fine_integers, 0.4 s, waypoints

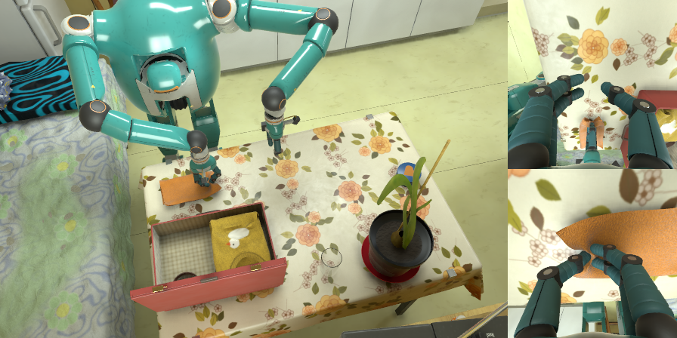R 399 76 29, 1 2 -100, 1 -100 -2, 0, tips 0 -11 145, 12 5 146, -12 5 145. L 386 325 146, 2 0 -100, 100 0 2, 24, tips 0 21 146, 12 -20 147, -12 -20 147. Base. Camera 1206 162 1290, -55 6 -84, 18 98 -5
39886,7615,2945,-31212,-77,-135,0,0,-1053,14519,1152,517,14625,-1151,538,14543,38562,32498,14568,22128,22181,205,2406,0,2129,14579,1151,-1993,14677,-1151,-1980,14671,0,0,0

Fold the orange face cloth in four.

39917,6492,5083,-30065,-67,-161,0,0,1800,12700,1152,-1761,13356,-1152,-1468,13407,38552,32478,14589,22129,22183,212,2407,0,2120,14580,1152,-1946,14657,-1152,-1988,14666,-1,6,-1
